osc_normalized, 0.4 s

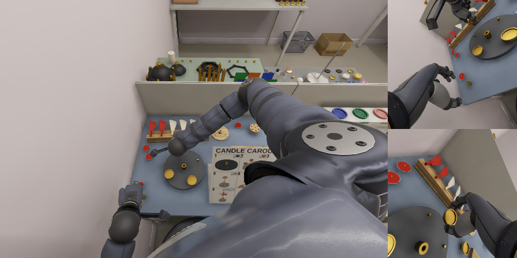R 462 -223 856, -8 -19 -98, 93 -38 0, 39, tips 15 20 124, 24 73 126, 6 73 125, -11 43 56, -22 42 51. L 341 55 905, 11 19 -98, -88 47 0, 52, tips 15 -13 125, 24 -80 126, 6 -80 125, -10 -41 66, -21 -39 59. Base. Head -35 55. Camera 109 -42 1576, 46 -33 -82, -58 -81 0

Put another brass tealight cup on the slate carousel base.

[0.031, 0.121, -0.141, 0.000, 0.000, 0.000, 0.50, 0.000, 0.000, 0.000, 0.000, 0.000, 0.000, 0.000, 0.000, 0.000, 0.000, 0.000, 0.000, 0.000, 0.000, 0.000, 0.000, 0.000, 0.000, 0.000, 0.000, 0.000, -0.09, 0.000, 0.000, 0.000, 0.000, 0.000, 0.000, 0.000, 0.000, 0.000, 0.000, 0.000, 0.000, 0.000, 0.000, 0.000, 0.000, 0.000, 0.000, 0.000, 0.000]
